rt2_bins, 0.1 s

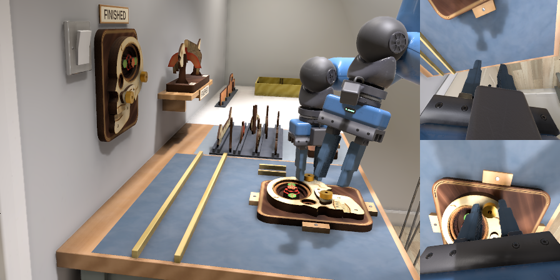R 384 105 47, 0 0 -100, -95 -31 0, 31. L 364 363 135, 25 12 -96, -83 53 -15, 31. Camera 454 1082 371, 15 -95 -25, -99 -17 3

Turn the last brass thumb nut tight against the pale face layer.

0 128 128 128 128 128 128 190 128 128 128 128 128 128 172
